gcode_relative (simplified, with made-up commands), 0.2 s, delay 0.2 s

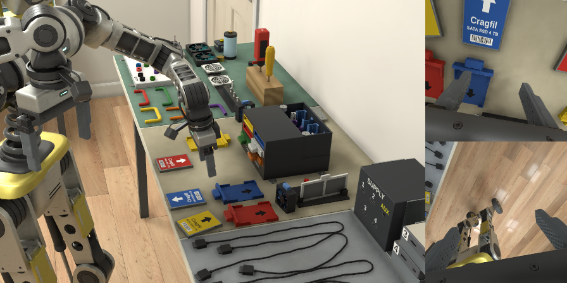R 290 -349 413, 0 0 -100, -29 -96 0, 110. L 412 170 80, 13 8 -99, -51 86 0, 71. Base. Camera 744 -1128 931, -21 84 -50, 97 24 1

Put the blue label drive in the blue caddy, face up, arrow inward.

T2 G91 G1 X-14.6 Y-24.0 Z-15.6 A-1.4 B2.7 C0.3 S76.2
